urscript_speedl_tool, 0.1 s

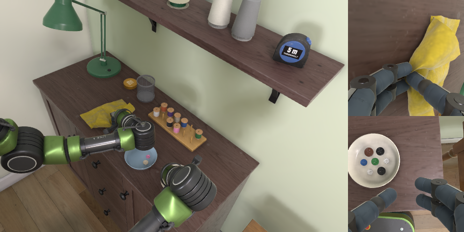R 87 701 380, 25 93 26, 73 -1 -69, 22, tips 0 -20 145, 12 19 147, -12 19 147. L -166 787 693, -40 78 48, -48 -63 61, 0, tips 0 9 146, 12 -1 147, -12 -2 147. Camera 823, 6 72 70, 100 -8 0

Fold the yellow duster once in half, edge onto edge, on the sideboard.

speedl(in_tool([0.000, 0.000, 0.000, 0.00, 0.00, 0.00]), a=5) # right
rq_move(209) # right
set_thumb([0.000, 0.000, 0.000]) # right
set_index([0.000, 0.000, 0.000]) # right
set_middle([0.000, 0.000, 0.000]) # right
speedl(in_tool([-0.001, -0.006, 0.000, -0.04, 0.02, -0.04]), a=5) # left
rq_move(254) # left
set_thumb([0.000, 0.000, 0.000]) # left
set_index([0.000, 0.000, 0.000]) # left
set_middle([0.000, 0.000, 0.000]) # left
